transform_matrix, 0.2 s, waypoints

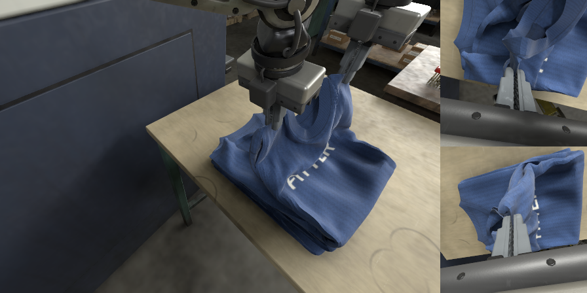R 483 -239 1049, 3 1 -100, -74 -67 -3, 3. L 402 -97 1004, 15 -16 -98, -70 -72 2, 3. Base. Head 0 49. Camera 118 0 1256, 66 0 -75, 0 -100 0
right matrix: 0.672 -0.740 0.028 0.483 -0.740 -0.672 0.008 -0.239 0.013 -0.027 -1.000 1.049; gripper: 0.003
left matrix: 0.702 -0.697 0.146 0.402 -0.678 -0.717 -0.163 -0.097 0.218 0.015 -0.976 1.004; gripper: 0.003
base: 0.000 0.000 0.000
head: 0.000 0.850

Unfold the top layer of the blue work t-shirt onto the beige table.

right matrix: 0.673 -0.739 0.024 0.488 -0.740 -0.673 0.013 -0.224 0.007 -0.026 -1.000 1.035; gripper: 0.001
left matrix: 0.708 -0.694 0.130 0.408 -0.677 -0.719 -0.155 -0.078 0.201 0.021 -0.979 0.986; gripper: 0.002
